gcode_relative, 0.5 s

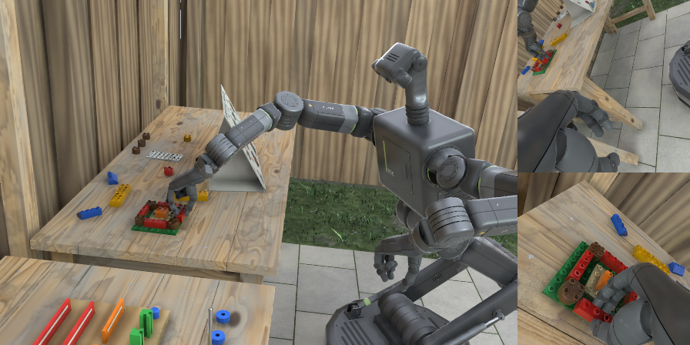R 761 -95 36, 1 0 -100, 92 -39 1, 10, tips 15 33 124, 24 59 125, 7 58 125, -10 43 56, -22 42 50. L 387 438 106, 0 0 -100, -26 96 0, 28, tips 15 -25 124, 24 -68 125, 6 -68 125, -10 -40 66, -21 -39 60. Base. Camera 977 1237 724, -29 -88 -38, -96 29 6

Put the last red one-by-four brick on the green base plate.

T1 G91 G1 X2.6 Y-1.6 Z-1.4 A0.0 B0.0 C0.0 S0.0
T2 G91 G1 X0.0 Y0.0 Z0.0 A0.0 B0.0 C0.0 S27.9
